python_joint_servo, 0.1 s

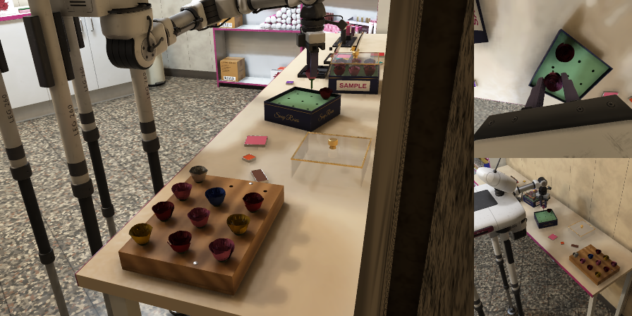R joints -92 96 81 99 83 98 140, 622 344 132, 0 0 -100, 53 -85 1, 32. Torso joints 639. Base. Camera 1050 -928 510, -43 78 -44, 89 46 -6
arm.servo_j([-1.600, 1.671, 1.412, 1.719, 1.443, 1.708, 2.441])
arm.gripper.move(0.032)
torso.move(0.639)
base.move(0.000, 0.000, 0.000)

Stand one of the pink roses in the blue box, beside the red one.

arm.servo_j([-1.602, 1.638, 1.450, 1.733, 1.480, 1.675, 2.438])
arm.gripper.move(0.029)
